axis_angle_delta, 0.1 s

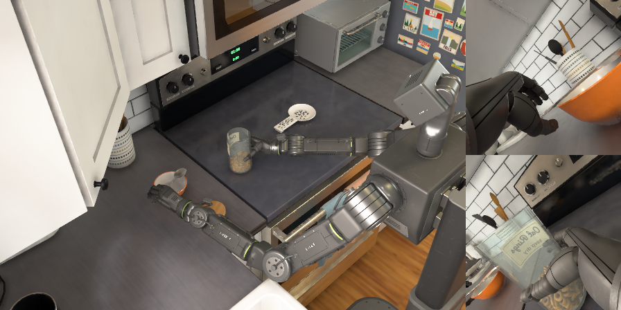R 661 126 71, 22 96 -18, 97 -22 1, 76, tips 13 -6 104, 18 84 105, 4 82 107, -10 82 103, -23 89 85. L 694 460 58, 77 18 -61, -59 -17 -79, 34, tips 13 -16 104, 18 -63 105, 3 -63 105, -10 -63 102, -23 -65 92. Camera -360 982 1293, 57 -46 -68, -66 -75 -4

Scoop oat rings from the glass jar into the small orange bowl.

right position: 0.0 0.0 0.0; rotation: -0.14 0.98 0.12 0.1; gripper: 6.1; thumb: 0.0 4.5 -0.2; index: -0.1 -2.1 0.2; middle: 0.0 -2.9 -0.4; ring: 0.1 -0.4 0.0; little: 0.0 0.0 0.0
left position: 0.0 0.0 0.0; rotation: -0.74 0.01 0.68 0.1; gripper: 3.2; thumb: 0.0 -0.2 0.0; index: 0.0 0.3 0.0; middle: 0.0 0.2 0.0; ring: 0.0 0.3 0.0; little: 0.0 0.2 0.0
